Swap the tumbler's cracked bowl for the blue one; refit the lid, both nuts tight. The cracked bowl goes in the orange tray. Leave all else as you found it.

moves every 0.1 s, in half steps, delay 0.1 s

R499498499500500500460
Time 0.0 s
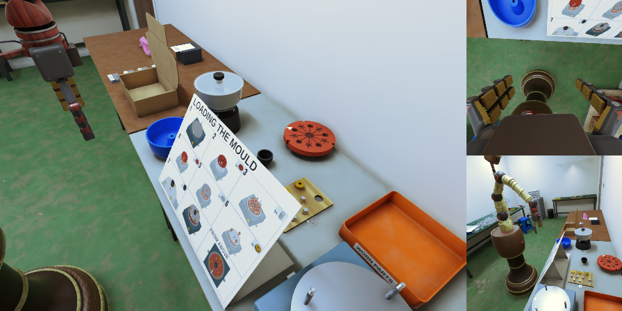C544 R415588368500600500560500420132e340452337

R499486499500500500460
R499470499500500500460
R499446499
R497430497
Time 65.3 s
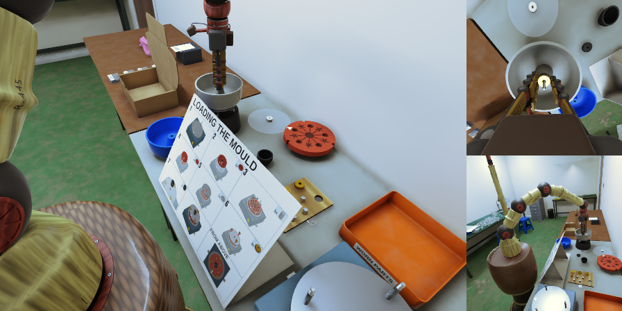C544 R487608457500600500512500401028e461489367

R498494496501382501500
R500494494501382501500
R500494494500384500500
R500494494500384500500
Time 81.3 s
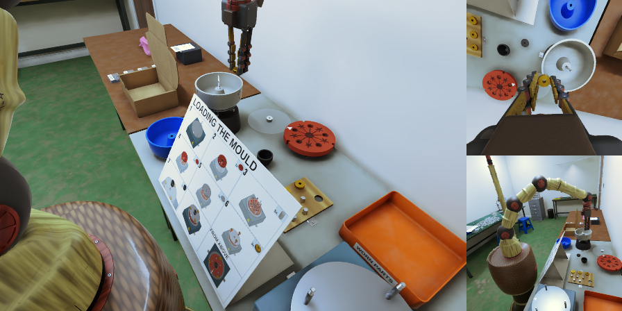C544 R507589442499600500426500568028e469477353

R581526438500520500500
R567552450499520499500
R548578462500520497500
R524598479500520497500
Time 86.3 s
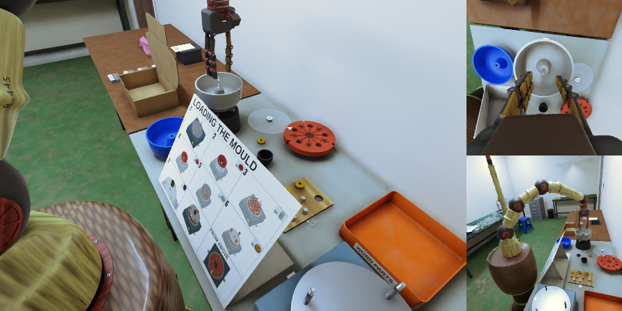C544 R487597456500600500579500561054e460485363

R501566496501524501500
R501550496
R500534497501504499460
R500514497501500499460
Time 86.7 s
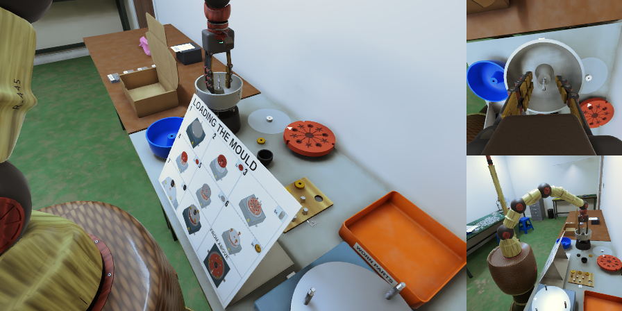C544 R487612456500600500589501546054e461492368

R498504496500500500460
hold
hold
R500496497500500500460e503502511
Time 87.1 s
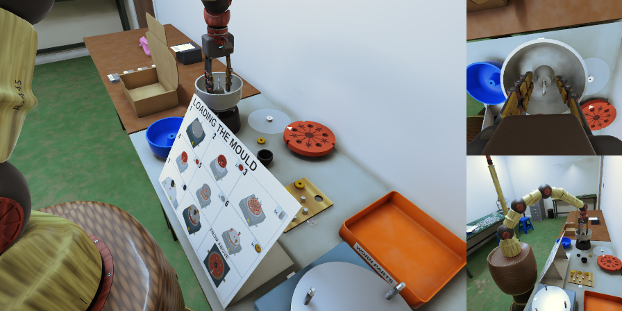C544 R487614456500600500589500546053e461492368

R500496497500500500460
R500496497500500500461
hold
hold
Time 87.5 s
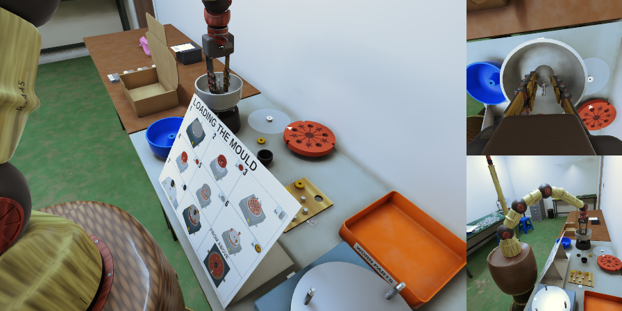C544 R487614456500600500589500546035e461492368

hold
hold
R500472497
R500446497500502500500
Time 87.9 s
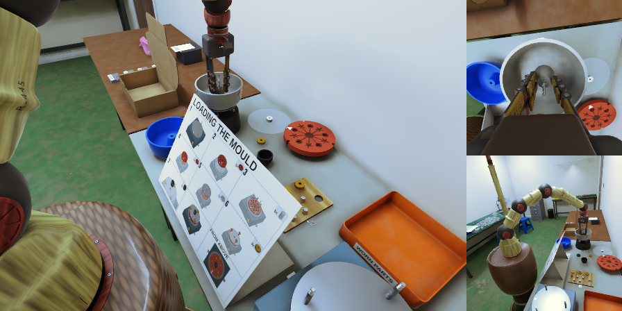C544 R487614456500600499589500546034e461491368

R500418497501506499500
R498406496500510500500
R500402497500516500500
R503404497500520500500
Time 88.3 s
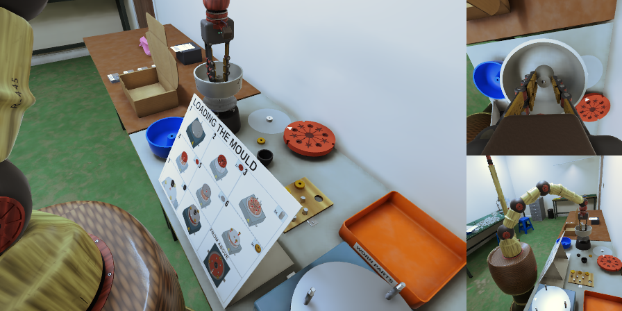C544 R487598456500600500591500541034e459483363

R508410491500520500500
R516416479500520500500
R539444451500522500500
R563470428500522500500
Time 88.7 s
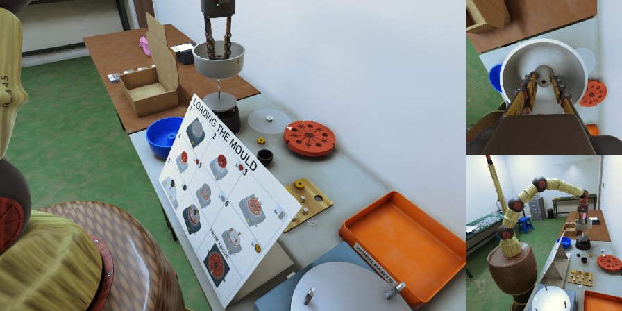C544 R488583455500600500596500529034e459478359

R578492411499522501500
R579496413500520500500
R577500413500520500500
R574498413499520499500
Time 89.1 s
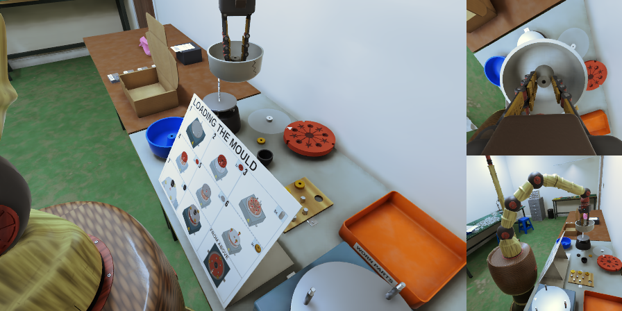C544 R503580439500600500599500514034e464471349

R575498411499522499500
R577496413499522499500
R578498411500522500500
R578500411500520500500
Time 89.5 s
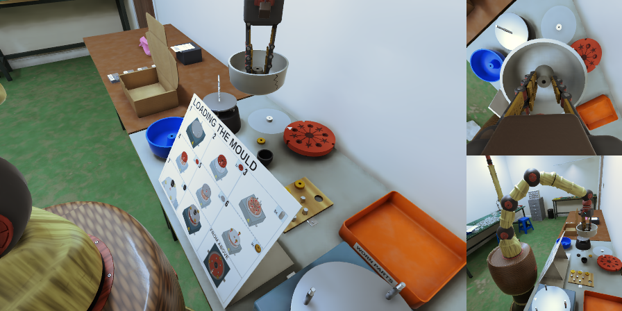C544 R519580422500600500600500498034e470466339

R577498413499520499500
R577496413499520499500
R577498413499522499500
R577498413500522500500
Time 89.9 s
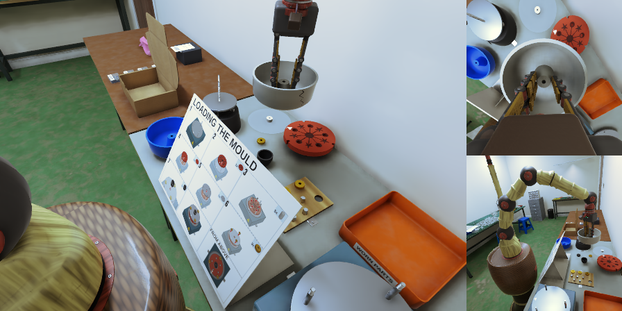C544 R537581402500600501598500482034e477464329

R577498413499522499500
R577498413499520499500
R577498413499520499500
R577498413500520500500
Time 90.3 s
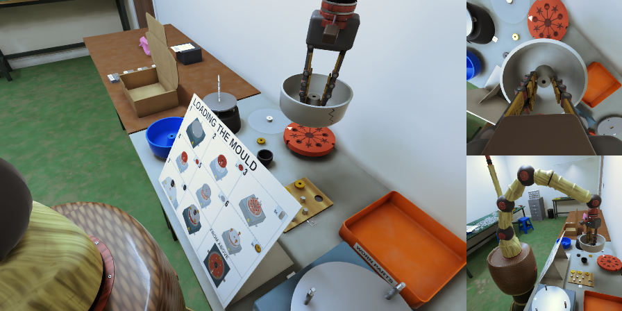C544 R551582387500600500595500468034e482464323

R577498413500522500500
R577498413499522499500
R577498413499522499500
R577500413499520499500
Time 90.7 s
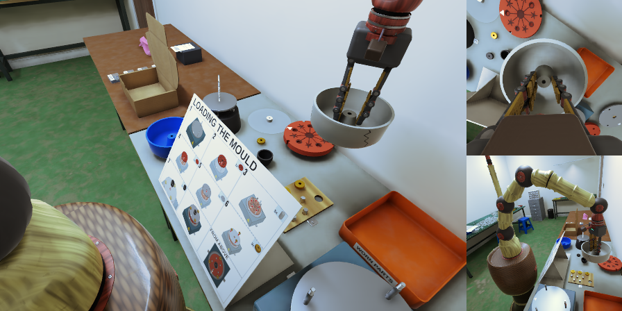C544 R567582369499600501589501454034e489465317

R577498413499520499500
R575498414499520499500
R575498414500522497500
R574502416499522499500
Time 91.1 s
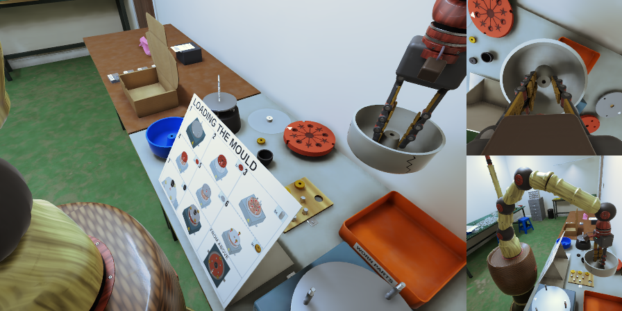C544 R584583351499600500581501442034e498468310

R572512417499522499500
R567528423499520499500
R554556438500520497500
R536582457500522497500
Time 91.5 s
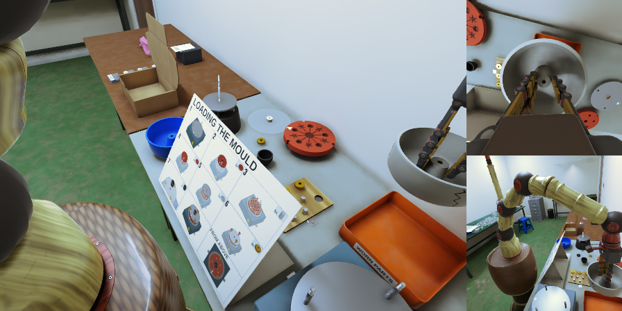C544 R601588332499600500570501429034e511476303

R516602479499522499500
R503608494499520499500
R496604502499518499500
R494592503501514499500
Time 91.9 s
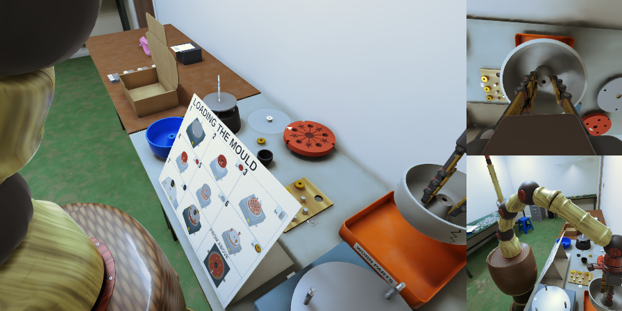C544 R605606328499600500560500420034e517485303

R494568503501508499500
R494546500
R496518502
R496504502
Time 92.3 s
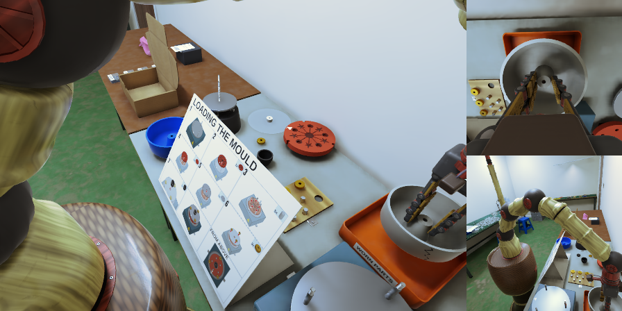C544 R605622328500600500554500416034e522492304

R496496502
hold
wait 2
R496494502
R494494503
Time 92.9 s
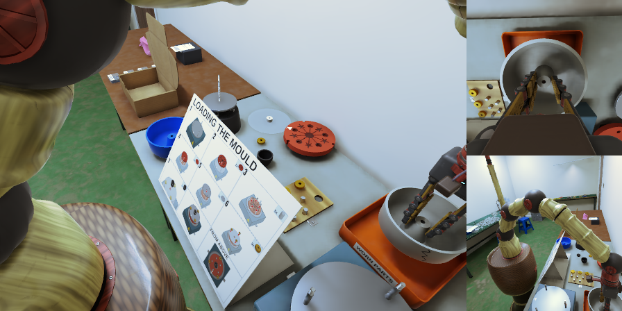C544 R605623328500600500554500416034e522493304

hold
hold
hold
R500516500
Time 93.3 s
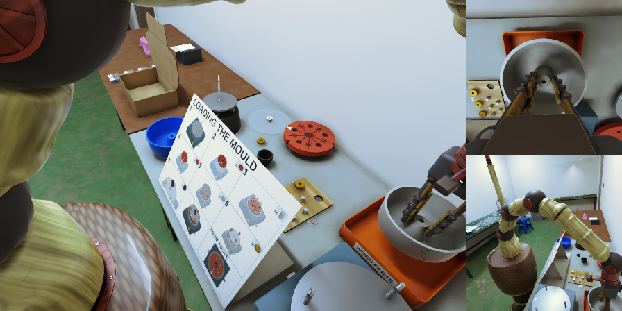C544 R604623329500600500554500416034e522493305

R503538503
R501558501
R501558501
R497548500
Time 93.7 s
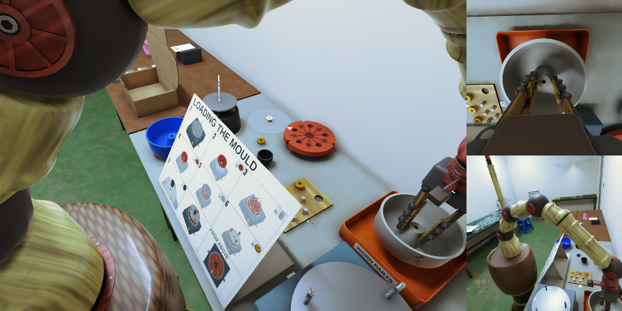C544 R605634329499600500554500416034e526500306

R496532499
R497516500
R497512500
hold
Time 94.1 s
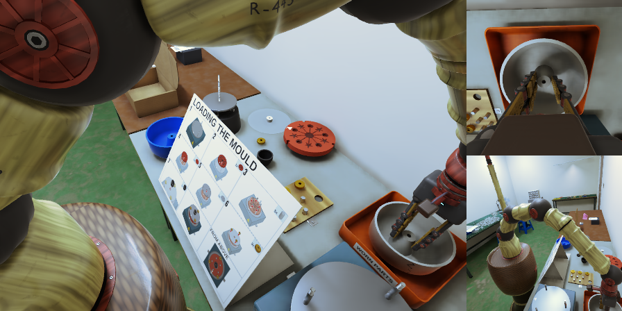C544 R605640329500600500554500416034e527503306

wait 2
R497496500
R497496500500502500519
hold
R497494500500500500500
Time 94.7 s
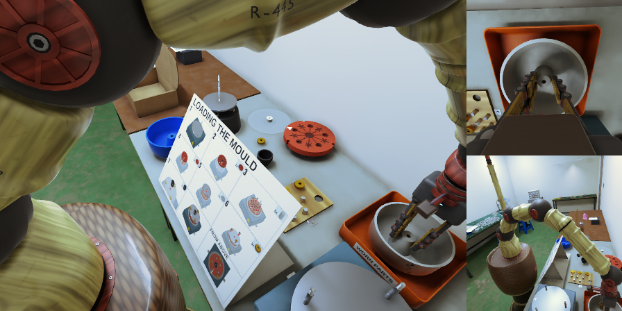C544 R605640329500600500554500416034e527504306

hold
hold
hold
hold
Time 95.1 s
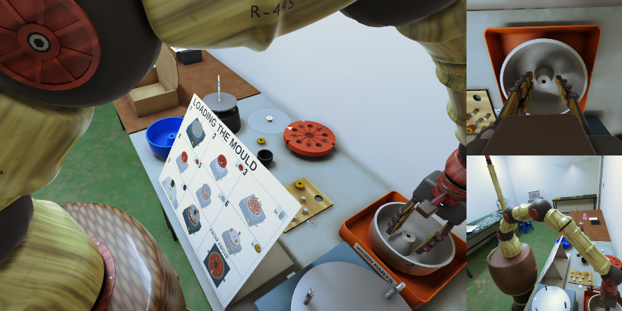C544 R605640329500600500554500416053e527504306

hold
R497492500
R497474500
R497448500
R497418500500498500500
R497398500500494500500
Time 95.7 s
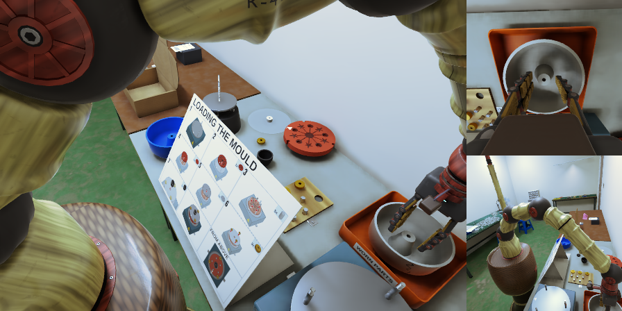C544 R605634329500600500554500416053e524498305

R497388500500492500500
R497384500500490500500
R499382499500490500500
R500382500499490501500
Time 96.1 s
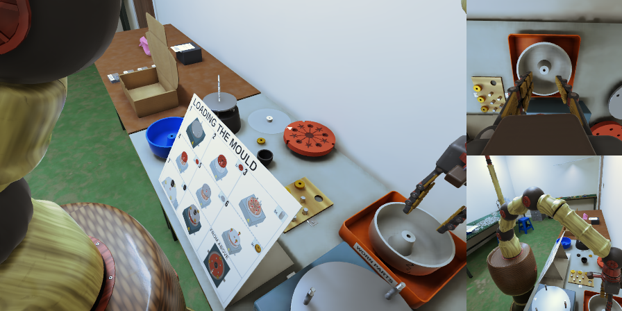C544 R605614329500600500558500419053e519488304

R497382500499490501500
R494382503500490500500
R479386511500490500500
R461398522499492501500
